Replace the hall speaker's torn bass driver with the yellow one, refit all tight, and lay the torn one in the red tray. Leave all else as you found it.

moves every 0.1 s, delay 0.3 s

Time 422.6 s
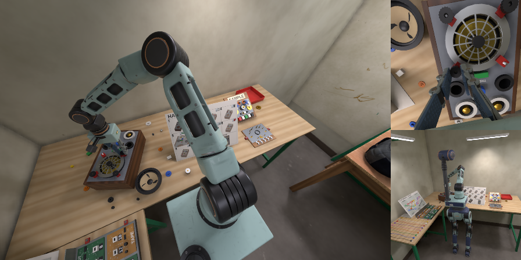C551 R410646331500600500400500494023e487534336 E476552

R500499500500554500500e494490486
R499499500500554500500
R499499500501553500500
R499499500501554500500
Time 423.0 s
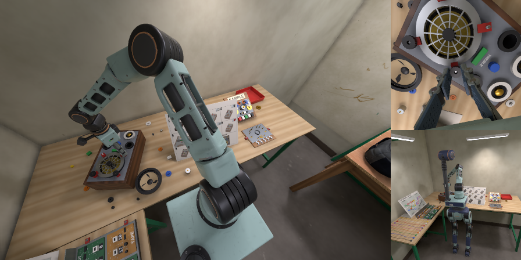C551 R410646331500600500421500561023e484528329 E476552

R499499500501554500500
R499499500501554500500
R499499500501554500500e494494486
R499499500501554500500
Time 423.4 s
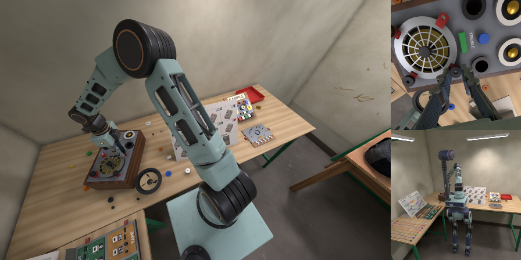C551 R410646331500600500500500600023e481525322 E476552

R499498500501554500500
R499498500501553500500
R499498500501553500500
R500498500501554500500
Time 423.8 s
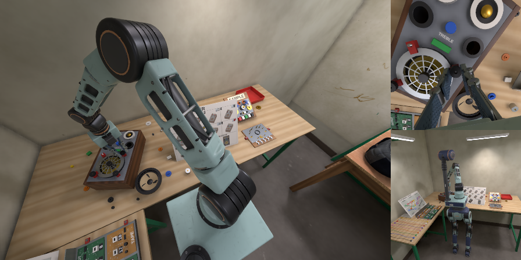C551 R410646331500600499573500568023e478522316 E476552

R500498501500554500500
R500498501500554500500
R500498500501554500500
R500498500501554500500
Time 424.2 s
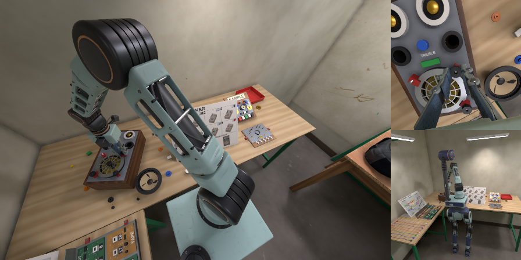C551 R411646331500600500600500495023e475520309 E476552

R500498500500554500500
R500498500500554500500
R500498500500554500500
R500498500500555500500e494500487
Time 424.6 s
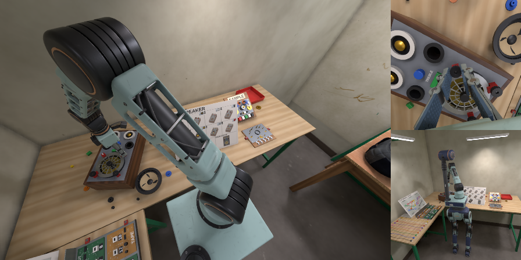C551 R411646331500600500572500430023e471519302 E476552

R501498500500551500500
R501498500500532500500
hold
hold
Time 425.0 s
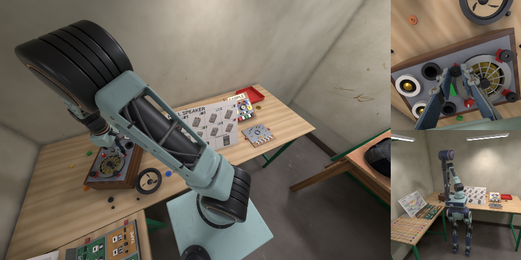C551 R410646331500600500490500401023e468520296 E476552

R501499500500502500500
R501499500500502500510
hold
hold
R500500499
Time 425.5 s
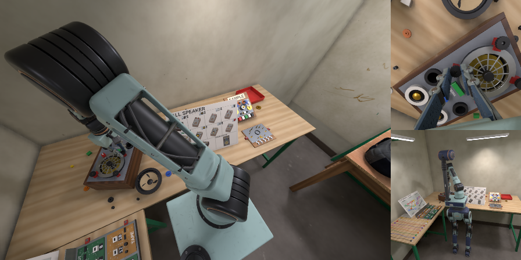C551 R411646331500600500473500404022e467520294 E476552

R500499499
R500490498
R499482495500498500500
R495481482500485500500
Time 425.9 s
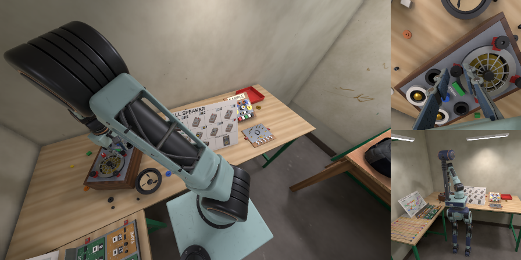C551 R411646331500600500471500404033e467520294 E476552

R492487468500471499500
R489493457501460500500
R488497451500454500500
R488500450500452500500
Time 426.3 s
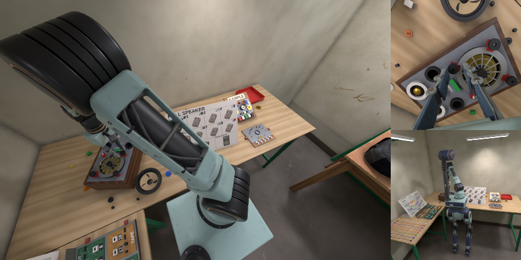C551 R410640330499600500475500403033e469517291 E476552

R487501450500452500500
R487501450500452500500
R488503451500453499500
R490514456500452499500
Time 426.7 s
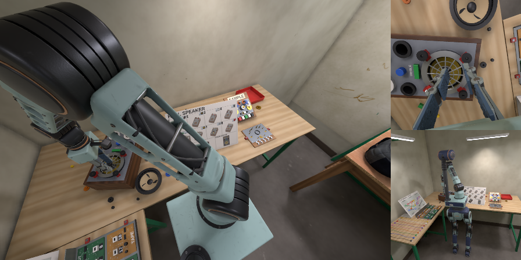C551 R405638308500600500544500410033e471514287 E476552

R491528465499452500500
R495541480499453500500e480521513
R498547493500454500500
R500544500500459500500
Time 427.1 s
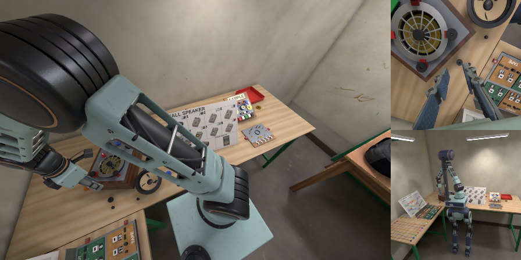C551 R400640287500600501593500462033e468516283 E476552

R500539500499464500500
R500532500499475501500
R500524501500485501500
R500513500
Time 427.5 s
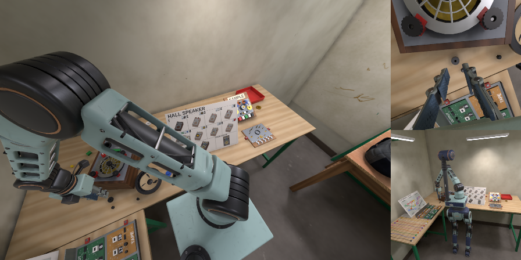C551 R399659282501600501596499529033e459526288 E476552

R500504500500498500500
hold
hold
R500505500
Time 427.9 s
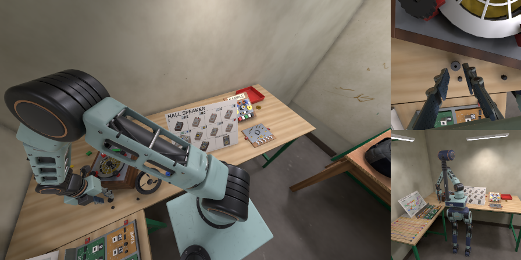C551 R399669282500600500585500553033e455532292 E476552

R500511500
R500515500
R500515500
R500513500
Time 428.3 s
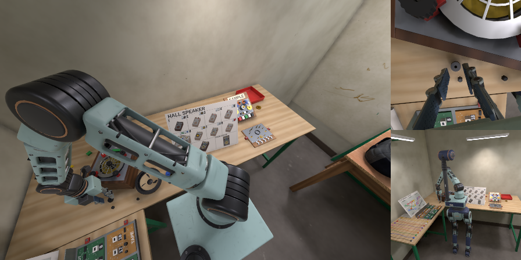C551 R399670282500600500584500554033e454533292 E476552

R500510500
R499505500
R500502500
hold
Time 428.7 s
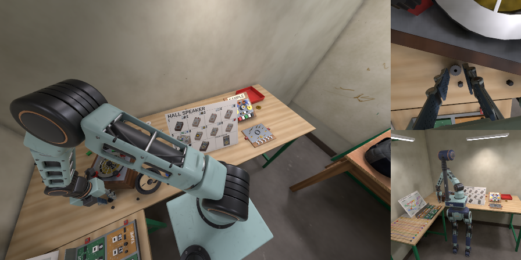C551 R399676282500600500584500554033e451537291 E476552

hold
R500500500500500500480
hold
hold
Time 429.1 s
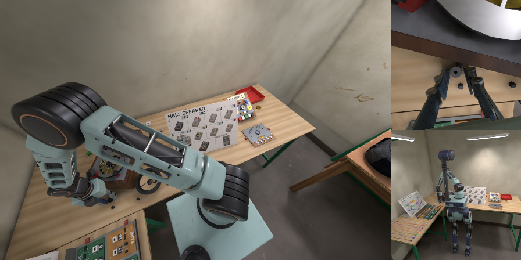C551 R399678282500600500585500553033e451538291 E476552

hold
hold
hold
R500498500
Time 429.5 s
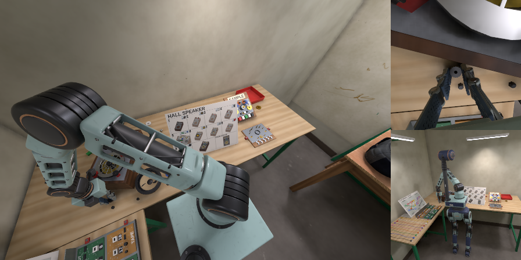C551 R399678282500600500585500553024e451538291 E476552

R500491500
R500484500
R500478500
R500476500
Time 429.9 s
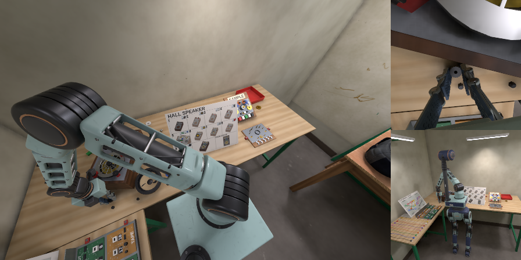C551 R399678282500600500585500553023e451537291 E476552

R500484500
hold
hold
hold
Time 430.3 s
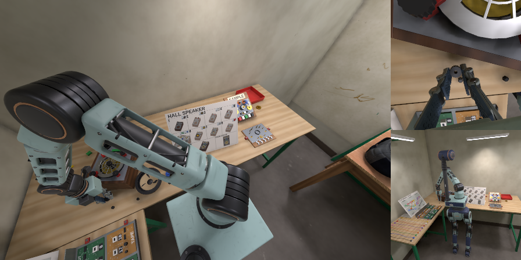C551 R399669282500600500585500553023e455532291 E476552

hold
R500487500500490500500
R500474500500477500500
R501466501500465500500e517486516
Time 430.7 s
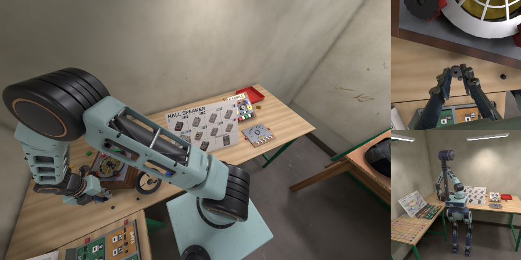C551 R399668282500600500585500553023e455531291 E476552

R500465501500457499500e518488519
R499464501500453499500e518489518
R499465502500452499500
R498467508500451500500
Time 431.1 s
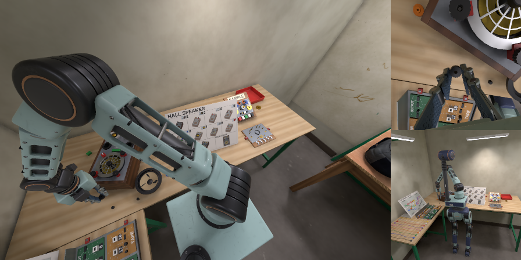C551 R399656282500600500557500582023e460527295 E476552

R496471515500452500500
R493480524500452499500
R490489531500452499500
R489497534500452499500
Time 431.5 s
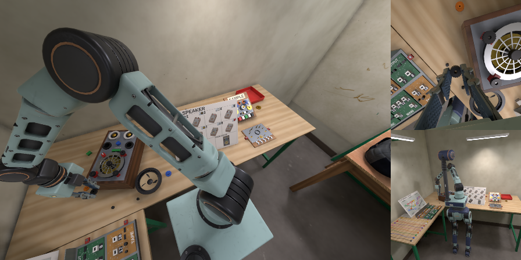C551 R398641284499600500487500599023e468522302 E476552

R489500535500451500500
R489501535500451500500e502522530
R489501535500451500500
R490501535500451501500
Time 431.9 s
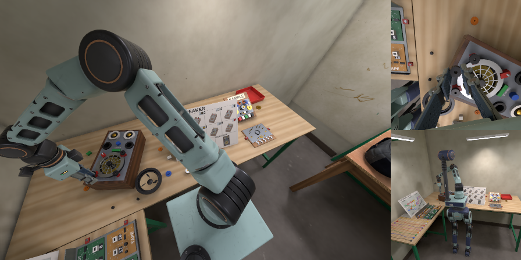C551 R394637297500600500425500566023e470526313 E476552

R490501534500452501500
R490500534501452500500
R489501534501452500500
R490503532500454500500
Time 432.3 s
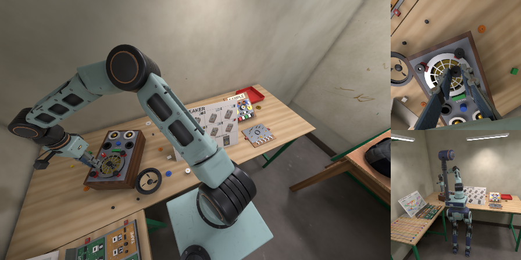C551 R389637313500600500400500498023e471536325 E476552

R492506528500460500500
R495509518501472501500e498518510
R497511508501485501500e500512507
R499508503e499505502
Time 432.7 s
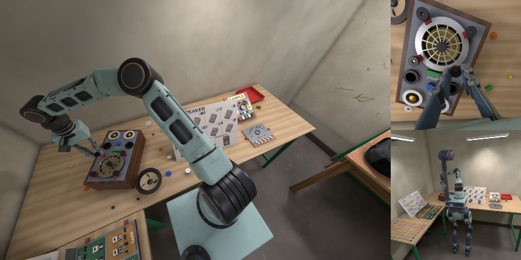C551 R384638327501600500425500434023e470546331 E476552

R499503500500498500500
R500500499
hold
hold
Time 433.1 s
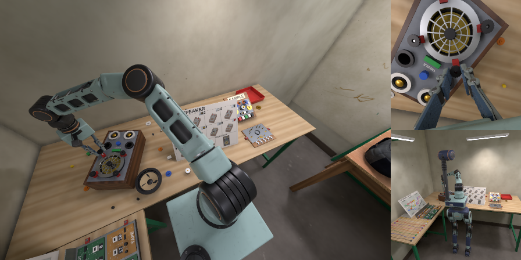C551 R383641331500600500439500420023e469552334 E476552

R500504500
R499507500
R499508500
R500506500
R501504500
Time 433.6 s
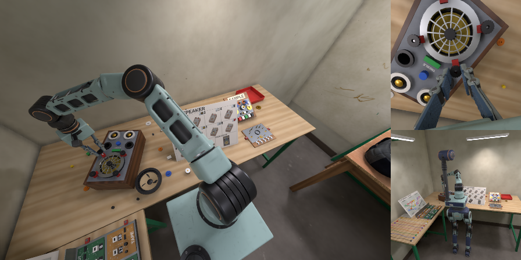C551 R383642330500600500440500420023e469552334 E476552

R500504500
hold
hold
R500500501500523500500
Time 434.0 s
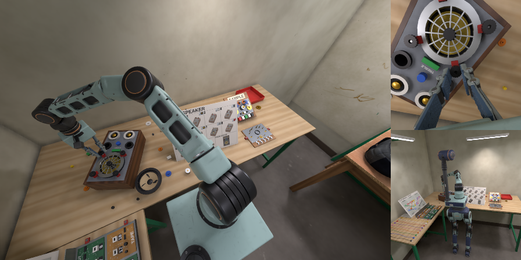C551 R383644330500600500440500420023e468553334 E476552

R500500501500545500500
R500500501500552500500
R500500501500553500500e499492494
R500500501501554500500
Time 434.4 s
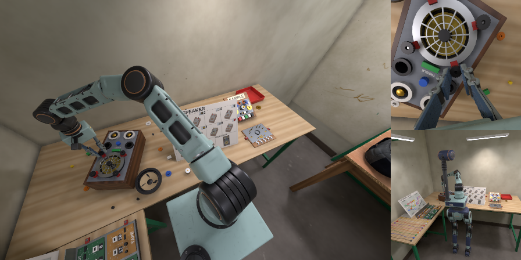C551 R383645330500600500423500436023e468552334 E476552

R500500501501553500500
R500500501500553500500
R500499501500554500500
R500499501501554500500e498491491
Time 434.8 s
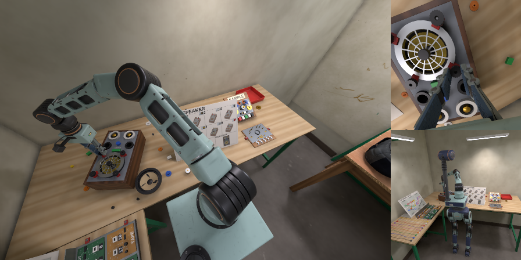C551 R383645330500600500401500510023e467549331 E476552

R500499500501553500500
R500499501501553500500
R500499500501553500500
R500499500500553500500
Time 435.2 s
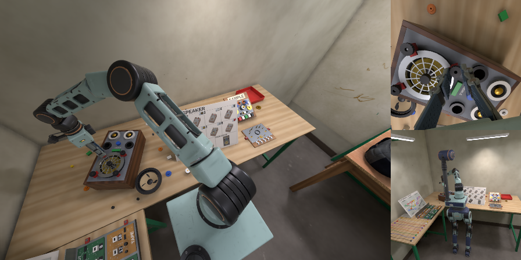C551 R384645330500600500438500579023e466544327 E476552

R500499500500553500500
R500499500501553500500
R499499500501553500500e496494489
R499499501500553500500
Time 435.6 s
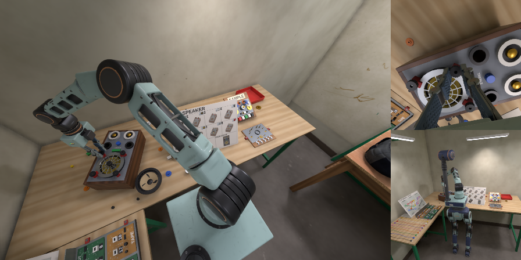C551 R384645330500600499513501599023e464541322 E476552

R499498501500554500500
R499498501501554500500
R499498501501553500500
R499498501501553500500
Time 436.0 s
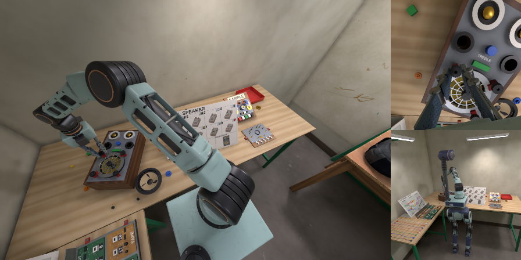C551 R384645330500600499580500559023e462539317 E476552

R499498501501553500500
R499498501501552500500
R498498501501553500500
R498498501500553500500e495499489
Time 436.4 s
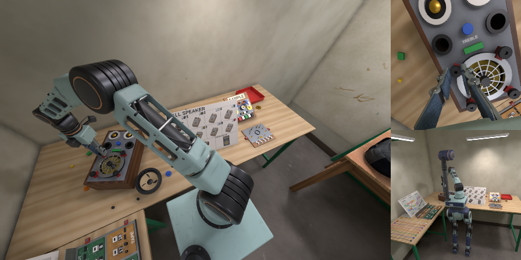C551 R384645330500600499599500483023e460536311 E476552

R498498502500549500500
R499498501500531500500
R499498501500511500500
hold
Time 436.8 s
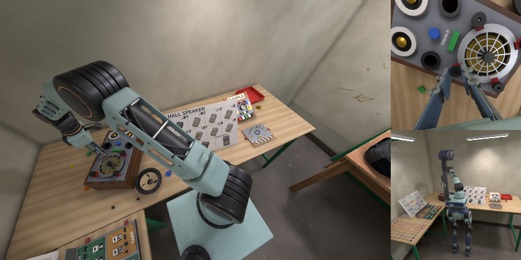C551 R383645330500600500557500418023e458535305 E476552

hold
R499498501500499500510
hold
R499498501
hold
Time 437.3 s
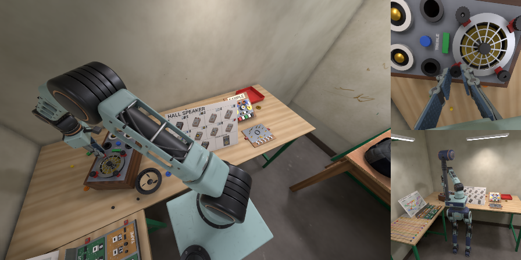C551 R383645330500600500541500409023e457535303 E476552

R500501499500488500500
R501501499500467500500
R501500500500452500500
R500500500500448500500
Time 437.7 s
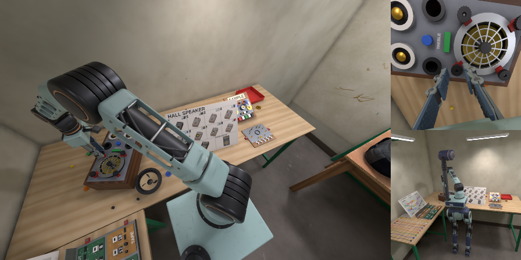C551 R383645331500600500541500409033e457535303 E476552

R500501500501447500500
R500501500501446499500e506504515
R500500500500446499500
R500500501499447500500
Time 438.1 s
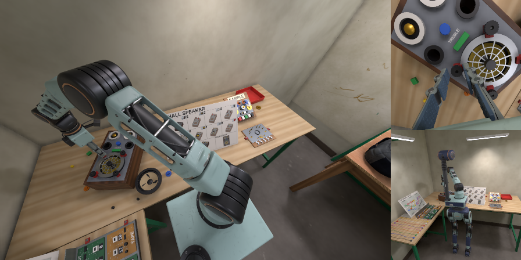C551 R383645330500600500587500450033e458536307 E476552

R501500500500447500500
R501500500500448500500
R500500500500447500500
R500500500500447500500
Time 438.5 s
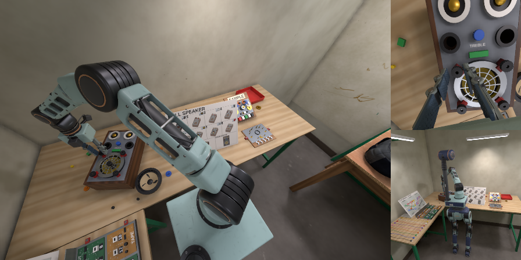C551 R383645330500600500596500529033e461537314 E476552

R500500500500447499500
R500501500500447499500e504510513
R500501500500447500500
R501500500500448500500
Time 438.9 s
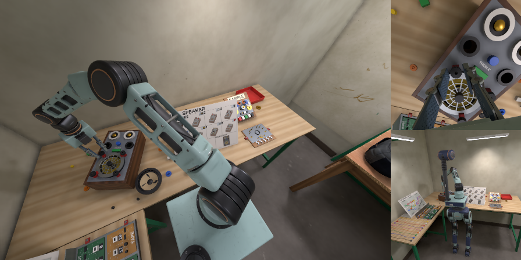C551 R383645330499600500546500589033e463539319 E476552

R500500500500448500500
R500500500500447500500
R500500500500447500500e504510512
R500501499500446500500
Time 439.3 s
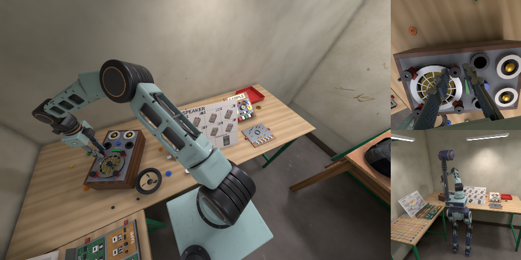C551 R383645330500600500469500595033e465542324 E476552

R500501500500448500500
R500500500500448500500
R501500500500447500500
R501500500500447500500e503511510
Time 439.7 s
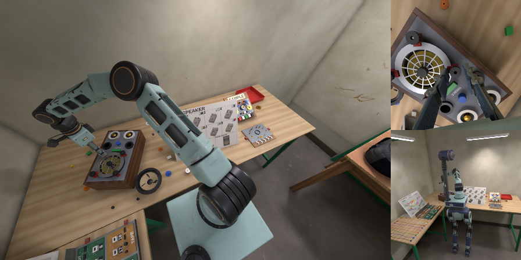C551 R383644330500600500415500552033e466546329 E476552

R500500500500447500500
R500500500500447500500
R500501500500459500500
R500501500500481500500
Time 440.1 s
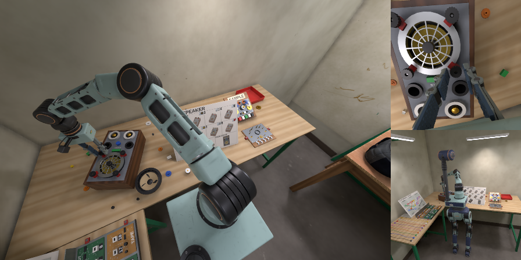C551 R383644330500600500406500466033e468550332 E476552

R500500500500495500500
hold
hold
R500500500500500500480
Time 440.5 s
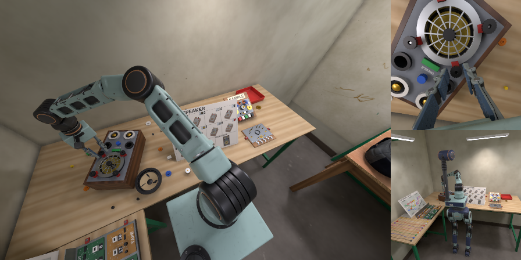C551 R383645330500600500439500421033e469553334 E476552

hold
hold
hold
hold
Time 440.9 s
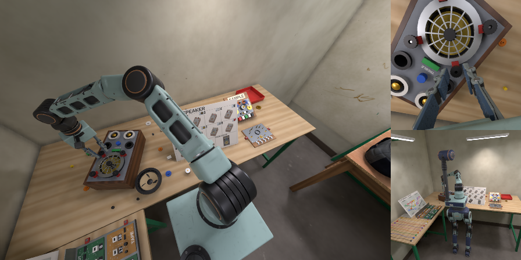C551 R383644330500600500440500420030e469553334 E476552

R500500500
R500500500500512500500
R500500500500534500500
R500500500500548500500e498493495
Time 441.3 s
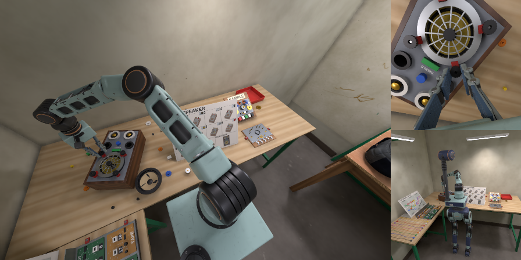C551 R383644330500600500440500420023e469553334 E476552

R500500500500553500500
R500500500500553500500
R500500500500553500500
R500500500500553500500e498492493
